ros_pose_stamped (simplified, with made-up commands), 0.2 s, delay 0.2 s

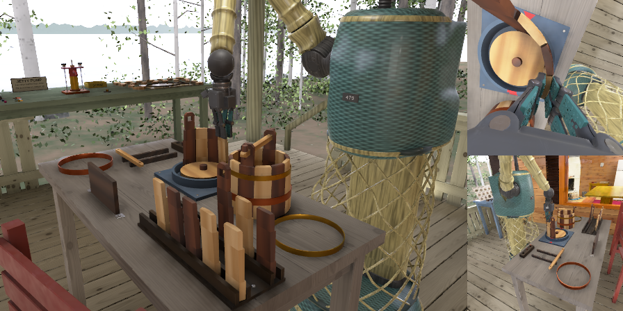R 533 -268 937, -4 0 -100, -100 4 4, 11. Base. Camera 1326 688 1271, -63 -71 -32, -75 66 1
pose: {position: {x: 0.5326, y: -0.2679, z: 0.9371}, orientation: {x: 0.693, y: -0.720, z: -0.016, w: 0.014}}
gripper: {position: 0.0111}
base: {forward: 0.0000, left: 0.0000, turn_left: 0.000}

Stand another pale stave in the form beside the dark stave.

pose: {position: {x: 0.5330, y: -0.2683, z: 0.9369}, orientation: {x: 0.693, y: -0.720, z: -0.017, w: 0.015}}
gripper: {position: 0.0335}
